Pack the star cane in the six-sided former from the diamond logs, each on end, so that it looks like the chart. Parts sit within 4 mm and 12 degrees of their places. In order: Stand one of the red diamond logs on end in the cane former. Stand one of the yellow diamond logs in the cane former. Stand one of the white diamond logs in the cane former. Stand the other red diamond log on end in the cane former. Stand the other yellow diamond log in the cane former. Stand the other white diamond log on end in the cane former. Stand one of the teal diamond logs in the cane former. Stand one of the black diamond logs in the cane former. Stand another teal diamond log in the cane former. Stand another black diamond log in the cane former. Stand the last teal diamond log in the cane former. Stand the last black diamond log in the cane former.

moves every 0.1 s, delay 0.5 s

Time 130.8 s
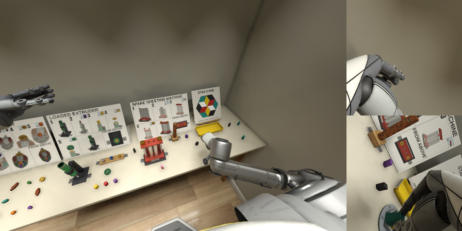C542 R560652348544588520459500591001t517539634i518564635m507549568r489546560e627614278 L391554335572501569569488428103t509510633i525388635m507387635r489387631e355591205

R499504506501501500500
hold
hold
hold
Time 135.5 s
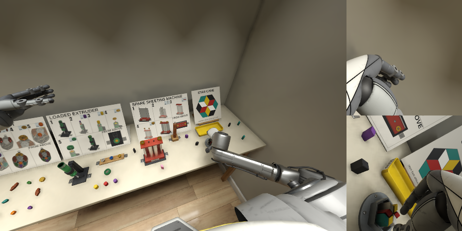C542 R573662367546587517470497595009t516533634i517569635m507548573r489545566e627613280 L391554335572501569569488428103t509510633i525388635m507387635r489387631e355591205

R536500536501497500500m500500502
R537501537501497499500
R537503537501497499500m500499501
R536506536500497499500m500499501
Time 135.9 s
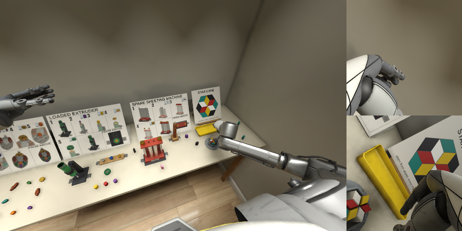C542 R587659381546587517467499594009t516533634i517568635m507548577r489544571e632603285 L391554335572501569569488428103t509510633i525388635m507387635r489387631e354591204

R534509534
R528513528501498499500
R518517518501498499500
R510515508
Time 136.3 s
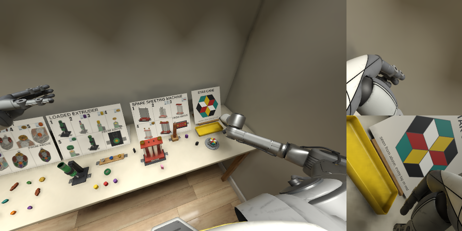C542 R603660398547586519464500593009t516533634i517568635m507548579r489544571e632597291 L391554335572501569569488428103t509510633i525388635m507387635r489387631e354591205

hold
hold
hold
hold
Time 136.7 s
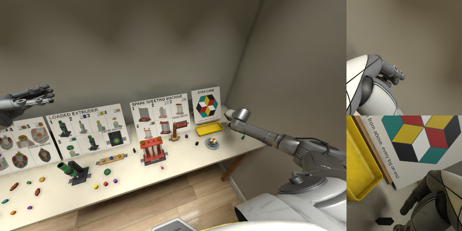C542 R617664412547586520461500592009t516533634i517568635m507547580r489544571e628596298 L391554335572501569569488428103t509510633i525388635m507387635r489387631e354591204

R499503500500499500500
R499507500
R499508499
R499508498
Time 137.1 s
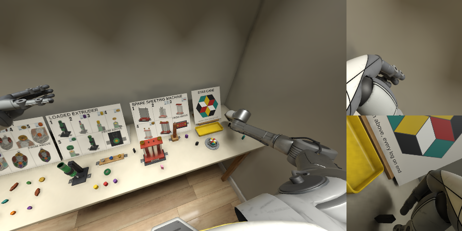C542 R620668415547586520460500592009t516533634i517568635m507547580r489544571e626598300 L391554334572501569569488428103t509510633i525388635m507387635r489387631e354591204

R500508498
R500506499
R500503499
R500500499
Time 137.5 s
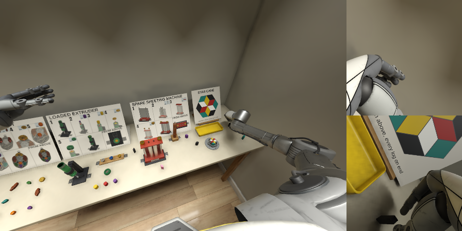C542 R619669415547586521459500591009t516533634i517568635m507547580r489544571e625599300 L391554335572501569569488428103t509510633i525388635m507387635r489387631e354591204

hold
hold
hold
hold
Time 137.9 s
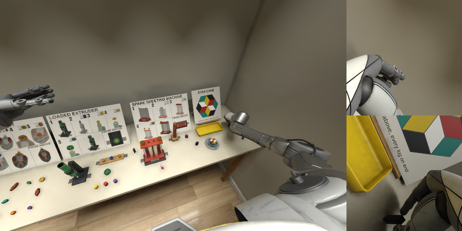C542 R619673415547586521459500591009t516533634i517568635m507547580r489544571e623601300 L391554334572501569569488428103t509510633i525388635m507387635r489387631e354591204

R500498499
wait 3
Rt500502500i500498500
Rt500504500i500497500
Ri500497500
Rt500504500i500497500
Rt500503500i500496500
Rt500504500
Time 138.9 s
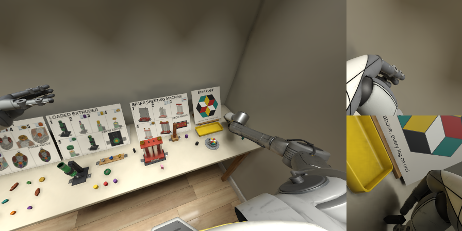C542 R619673415547586521459500591009t516533634i517568635m507547580r489544571e623602300 L391554334572501569569488428103t509510633i525388635m507387635r489387631e354591204

Rt500502499i500499499
Rt500506498i501495498m500500498r500500498
Rt501510497i502491497m500500496r500500497
Rt501510497i502490497r500500497
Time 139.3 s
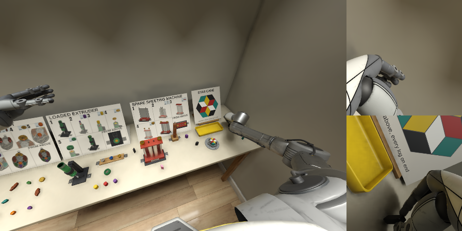C542 R619673415547586521459500591003t516537634i517565635m507547580r489544571e623602300 L391554334572501569569488428103t509510633i525388635m507387635r489387631e354591204

R500495499t500510497m500500497r500500497
R500489499t501510497i501490497m500500497r500500497
R497480496501498500500t501510497m500500497r500500497e511485498
R493470492501494500500t501510497m500500497r500501497e518476496
R485468484500490500500t501510497m500500497r500501497
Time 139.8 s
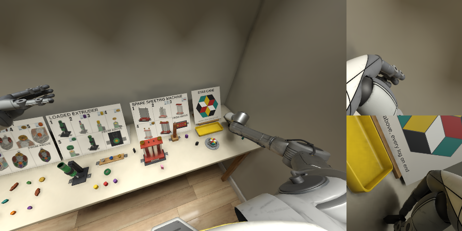C542 R619673415547586521459500591001t517538634i517563635m507547578r489544570e623602300 L391554335572501569569488428103t509510633i525388635m507387635r489387631e354591204

R475472475500485500500
R468478468500482500500t501510497m500500497r500501497
R464484464499482501500
R462489463499482501500
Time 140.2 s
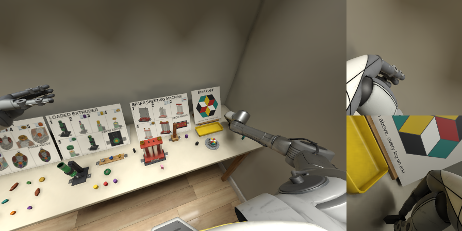C542 R619669414547585522458500591000t517538634i517563635m507547574r489544566e626598299 L391554334572501569569488428103t509510633i525388635m507387635r489387631e354591204

R461492463499481501500t501510497m500501498r500501499
R461495463499481501500
R461497463500481501500
R461498463500481501500
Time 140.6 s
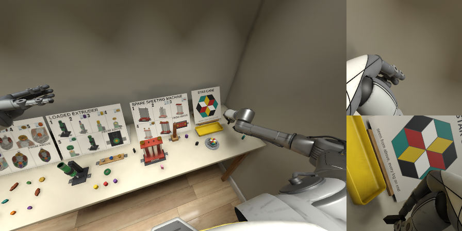C542 R609657406542585532441500581000t517538634i517563635m507547571r489545562e636587293 L391554334572501569569488428103t509510633i525388635m507387635r489387631e354591204

R462500463499481500500
R464503465499482500500
R466505467499482501500
R474508474499484501500
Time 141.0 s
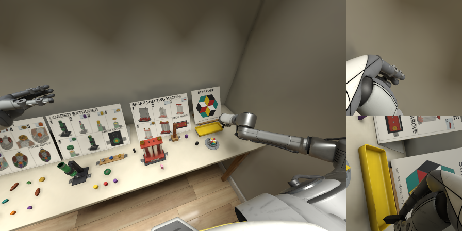C542 R592654391532585541421500562001t517538634i517563635m507548568r489546560e641580287 L391554335572501569569488428103t509510633i525388635m507387635r489387631e354591204

R484510483500488501500
R492509491500493501500
R497505496
hold
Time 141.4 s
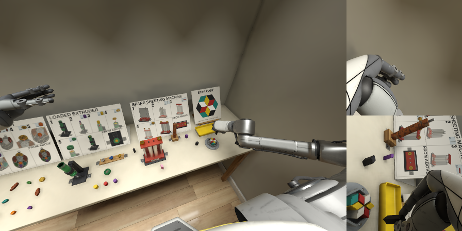C542 R576654376521585549408500539001t517538634i517563635m507548568r489546560e643577284 L391554335572501569569488428103t509510633i525388635m507387635r489387631e354591205

hold
hold
R500502499499500501500
R500506499499500502500
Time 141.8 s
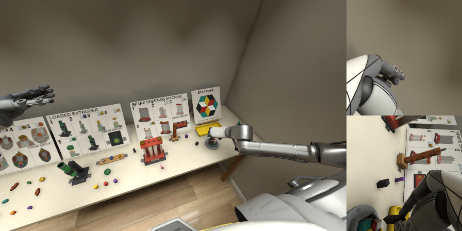C542 R567658369511585551402500522001t517538634i517563635m507548568r489546560e643577285 L391554335572501569569488428103t509510633i525388635m507387635r489387631e354591205

R500508499500501502500
R500508499
R501508499
R501508499
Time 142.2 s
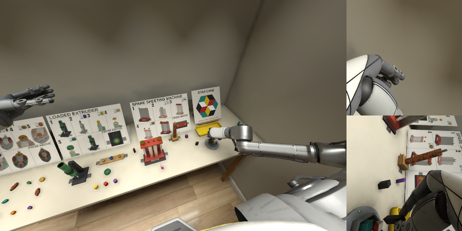C542 R567658369511585551402499521001t517538634i517563635m507548568r489546560e643577285 L391554335572501569569488428103t509510633i525388635m507387635r489387631e354591205

R500508499
R500507499
R501506499
R501506499
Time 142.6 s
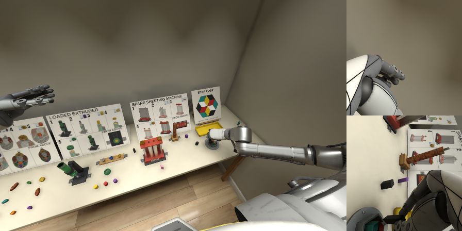C542 R567662369509586550403497522001t517538634i517563635m507548568r489546560e643580284 L391554335572501569569488428103t509510633i525388635m507387635r489387631e354591205

R500505499
R500504499
hold
hold
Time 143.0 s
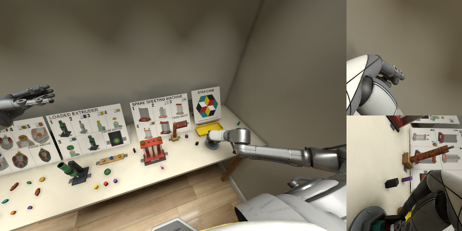C542 R567666369509586550403497522001t517538634i517563635m507548568r489546560e642583284 L391554335572501569569488428103t509510633i525388635m507387635r489387631e354591205

hold
Rt501505499i501495499
Rt500499500i500499500
Ri500501500
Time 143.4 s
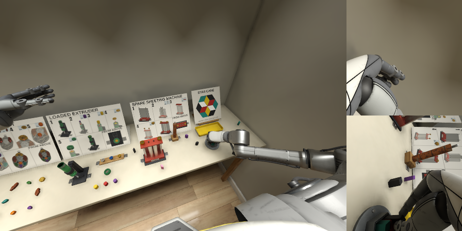C542 R567668369509586550403497522001t517538634i517563635m507548568r489546560e641585283 L391554335572501569569488428103t509510633i525388635m507387635r489387631e354591205

hold
Rt500500499i500501500
Rt500499500i500501500
Rt499497500i499503500
hold
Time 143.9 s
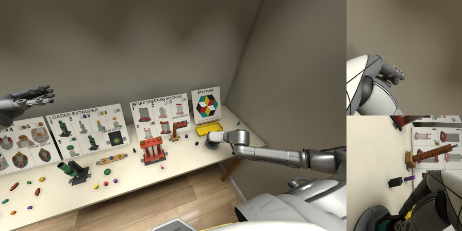C542 R567668369509586550403497522002t516538634i517564636m507548568r489546560e641585283 L391554335572501569569488428103t509510633i525388635m507387635r489387631e354591205

Rm500499505r500498504
Rt500499500r500497507
R500497499t500499500m500498505r500497507
R500493499m500500506r500499506
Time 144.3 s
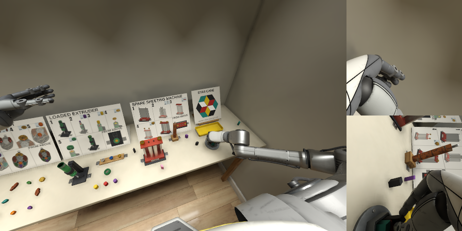C542 R567668369509586550403497522004t516536634i517565636m507548568r489546560e641585283 L391554335572501569569488428103t509510633i525388635m507387635r489387631e354591205

R501488499r500500504
R502485499500501500500m499501505
R510484501499505500500
R525486505499511500500i500501500m500500502r500500501
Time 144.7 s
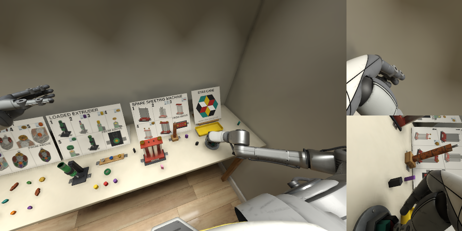C542 R567668369509586550403497522008t516534634i516568636m507547572r489544564e641585283 L391554335572501569569488428103t509510633i525388635m507387635r489387631e354591205

R538489507500514500500
R547493509500516500500m500500501
R550496510500516499500
R550498510500516499500
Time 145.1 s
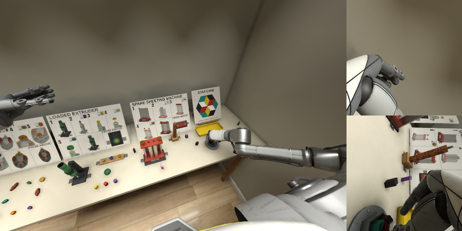C542 R568664369510586550403498523008t516533634i516568636m507547578r489543570e642582283 L391554335572501569569488428103t509510633i525388635m507387635r489387631e354591205

R551499510500516499500
R551501510500516499500i500499500
R551502510500516499500
R551504510500516499500
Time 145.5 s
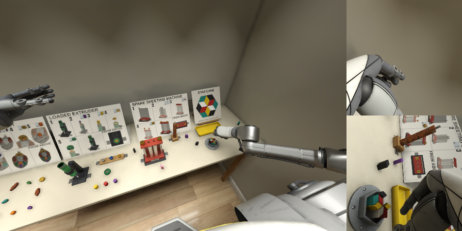C542 R583659372519587547409498541009t516533634i517569636m507547580r489543571e645578278 L391554335572501569569488428103t509510633i525388635m507387635r489387631e354591205

R550507511500516499500
R548510510499516499500
R539513508500514500500
R525516505500511500500
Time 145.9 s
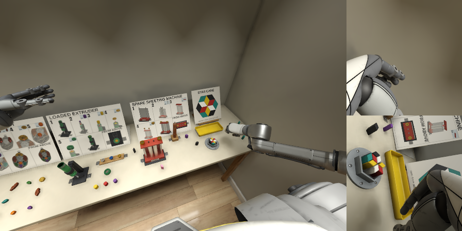C542 R605659376529587540420499561009t516533634i517569636m507547580r489543571e647577272 L391554335572501569569488428103t509510633i525388635m507387635r489387631e354591205

R512514502500507499500
hold
R499501499
R499499499
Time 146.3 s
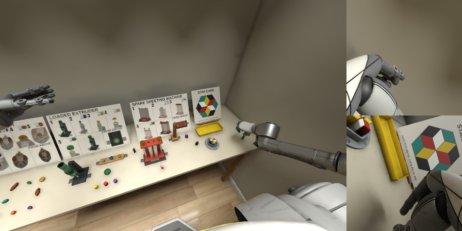C542 R627662381538587531437500578009t516533634i517568636m507547580r489543571e647579271 L391554335572501569569488428103t509510633i525388635m507387635r489387631e354591205

hold
R499500499
R499504499501500499500
R499507498
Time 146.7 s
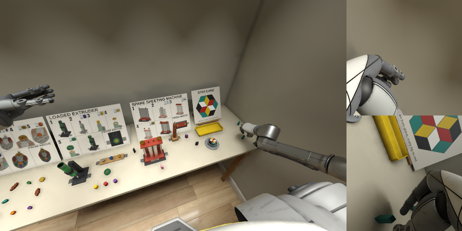C542 R634668382541587526446500584009t516533634i517568636m507547580r489543571e645585271 L391554335572501569569488428103t509510633i525388635m507387635r489387631e354591205

R499509498
R500508499
R500507499
R499504499
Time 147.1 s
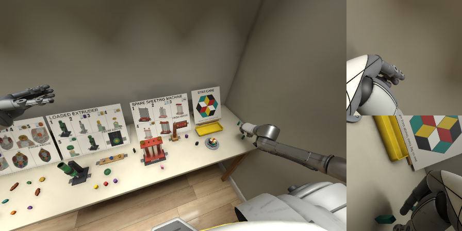C542 R634668382541587527446500584009t516533634i517568636m507547580r489543571e645586271 L391554335572501569569488428103t509510633i525388635m507387635r489387631e354591205

R499501499
hold
hold
Rt500501500i500498500
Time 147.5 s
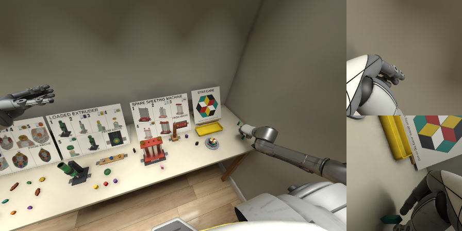C542 R634672382542587527446500584009t516533634i517568636m507547580r489543571e643590271 L391554335572501569569488428103t509510633i525388635m507387635r489387631e354591205

Rt500504500i500494500
hold
Rt501504501i501494500
Rt501504500i501495500
Rt500503499i501495498
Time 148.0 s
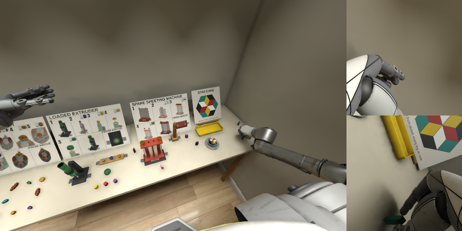C542 R633673382542587527446500584009t516533634i517568636m507547580r489543571e643592271 L391554335572501569569488428103t509510633i525388635m507387635r489387631e354591205

Rt500507497i501491496m500500497r500501498
Rt501511496i502489495r500500497
R500498499t501512496m500500496r500500497
R500492499t501512497i502490497m500500497r500500497
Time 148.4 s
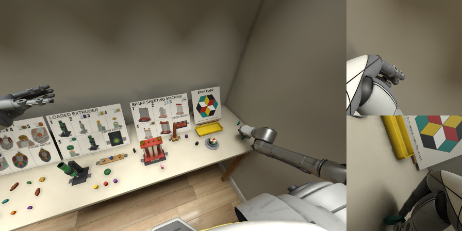C542 R633673382542587527446500584003t516536635i517563636m507547580r489543571e643591271 L391554335572501569569488428103t509510633i525388635m507387635r489387631e354591205

R499484499t501511497m500500497r500500497
R492474498500502500500t501511497m500500497r500500497
R483467497500503500500
R469468496500504500500t501510497i501489496m500500497r500501497
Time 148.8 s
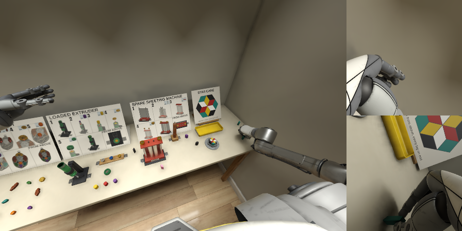C542 R633673382542587527446500584001t516536634i518561635m507547578r489543569e643591270 L391554335572501569569488428103t509510633i525388635m507387635r489387631e354591205

R456475495500505500500
R448481495500506500500t501511497m500500497r500501497e494509511
R445487494499505500500e490516515
R444491494499505500500t501511497m500501497r500501498e485524517
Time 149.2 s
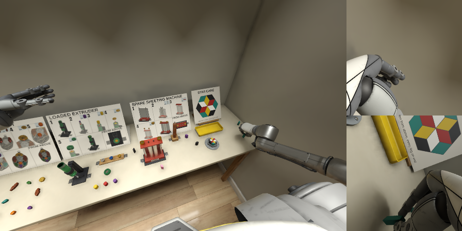C542 R631665382542587527447500585001t516537634i518562636m507547574r489543565e644587270 L391554335572501569569488428103t509510633i525388635m507387635r489387631e354591205

R445494494500506500500e481529519
R445496494500506500500e477532521
R445499494500505500500
R445502494499505500500
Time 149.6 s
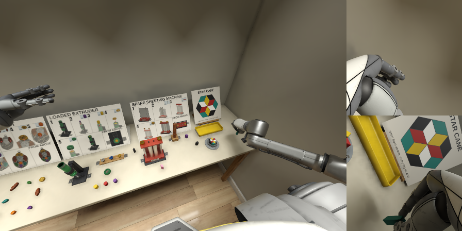C542 R613655380544587523454500589001t516537634i517561635m507547570r489545562e644586272 L391554335572501569569488428103t509510633i525388635m507387635r489387631e354591205

R449505494499505500500
R461509495500505500500
R475512497500504500500
R488508498
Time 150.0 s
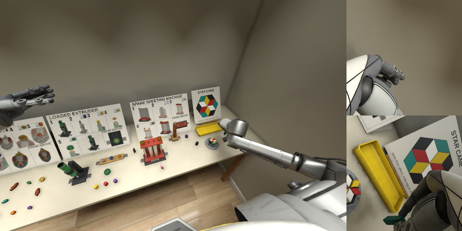C542 R589653377546587519462500592002t516537634i517561635m507548568r489546560e637598279 L391554335572501569569488428103t509510633i525388635m507387635r489387631e354591205

hold
hold
R501500499
hold
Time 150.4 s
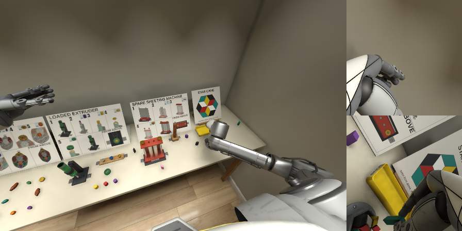C542 R570657375547587516469500595002t516537634i517561635m507548568r489546560e624613287 L391554335572501569569488428103t509510633i525388635m507387635r489387631e355591204

hold
R501500499
hold
R501500499
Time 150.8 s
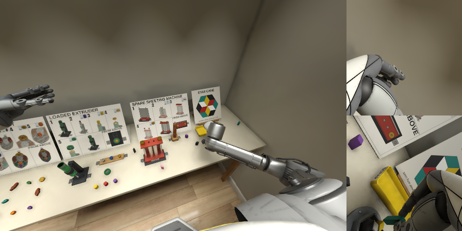C542 R568658375547587515469500595002t516537634i517561635m507548568r489546560e620615288 L391554335572501569569488428103t509510633i525388635m507387635r489387631e354591205

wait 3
R500503500501501500500
R500506500501502500500
R500508500501502500500
R500507500501502500500
R500508499
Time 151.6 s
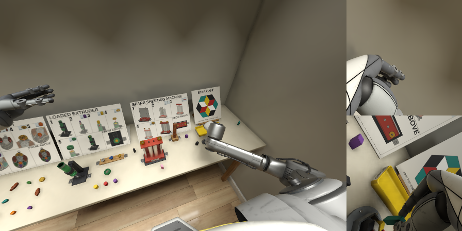C542 R568658375547587515469500595002t516537634i517561635m507548568r489546560e620615288 L391554335572501569569488428103t509510633i525388635m507387635r489387631e355591204

R500508499
R501507499
R502507499
R501507499
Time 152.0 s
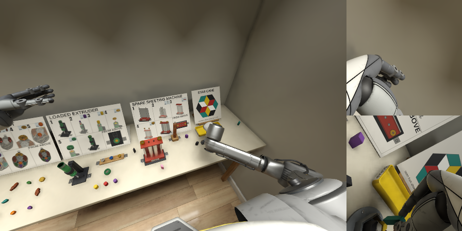C542 R568661375548587515472499596002t516537634i517561635m507548568r489546560e619617287 L391554335572501569569488428103t509510633i525388635m507387635r489387631e355591205

R500506499e500499501
R500505499e500499501
R501504499
hold
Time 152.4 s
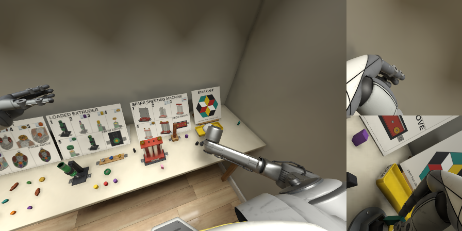C542 R568664375548587514473499596002t516537634i517561635m507548568r489546560e618619287 L391554335572501569569488428103t509510633i525388635m507387635r489387631e355591204

hold
hold
hold
Rt501506498i501495498
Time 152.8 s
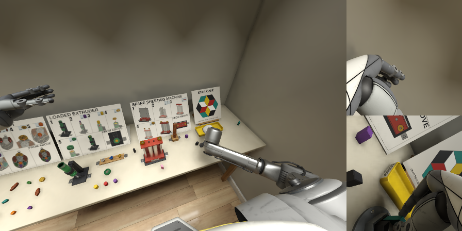C542 R568668375548587515473499596002t516537634i517561635m507548568r489546560e618619286 L391554335572501569569488428103t509510633i525388635m507387635r489387631e355591204

Rt500501500i500499500
Rt500499500i500501500
Rt500499500
Rt500499500i500501500
Rt500499500i500501500
Rt499496500i499504500
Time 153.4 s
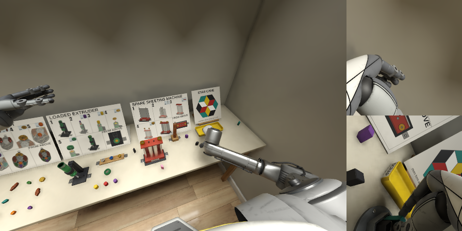C542 R568668375548587515473499596002t516537634i517562635m507548568r489546560e618619286 L391554335572501569569488428103t509510633i525388635m507387635r489387631e355591204

hold
Rt500498500i499504500m500499503r500499503
Rt500501500m500497505r500499506
R500497499m500499507r500499506
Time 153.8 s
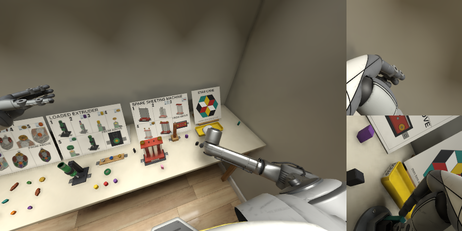C542 R568668375548587515473499596005t516535634i517564636m507548568r489546560e618619286 L391554335572501569569488428103t509510633i525388635m507387635r489387631e355591204

R500493499r500499506
R500488499500499500500m500500503r500499505
R500483499500498501500m500500502
R493482497500495501500m500500502
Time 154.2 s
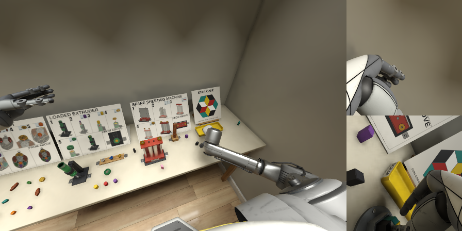C542 R568668375548587515473499596010t515532634i516568636m507547570r489545562e618619286 L391554335572501569569488428103t509510633i525388635m507387635r489387631e355591204

R482485493500489501500m500500502r500500501
R472489490499485501500m500500502
R467495487498483502500m500500502
R465502487499482502500
